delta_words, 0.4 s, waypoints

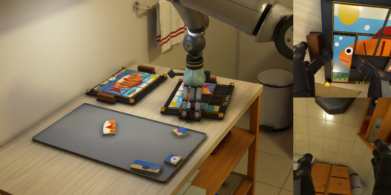R 606 575 1314, 0 100 0, -96 0 29, 126, tips 0 -75 145, 23 74 147, 0 74 147, -23 74 147. L 133 747 1420, 1 100 0, 31 -1 95, 39, tips 0 30 145, 23 -78 146, 0 -27 147, -23 -80 145. Base. Camera 1632, -3 45 89, 100 6 0

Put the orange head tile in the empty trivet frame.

R right 0 L left 3 up 18 near 3 ccw 1 open 21t500511500i500486492m500489500r500487492 B500500500
